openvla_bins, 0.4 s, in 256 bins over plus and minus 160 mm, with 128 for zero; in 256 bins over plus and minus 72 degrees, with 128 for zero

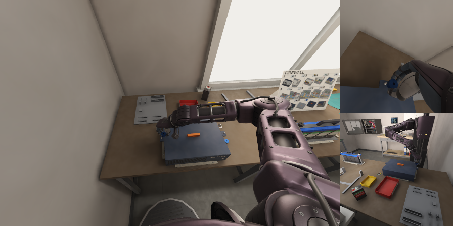R -33 106 608, 0 67 74, -91 -31 28, 17, tips 13 22 104, 20 52 105, 5 51 105, -8 36 47, -19 35 42. Base. Head -12 48. Camera 661, 0 -67 -74

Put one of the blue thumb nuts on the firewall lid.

120 130 131 128 126 126 8 128 128 128 128 128 128 128 128 128 128 128 128 128 128 128 128 128 128 128 128
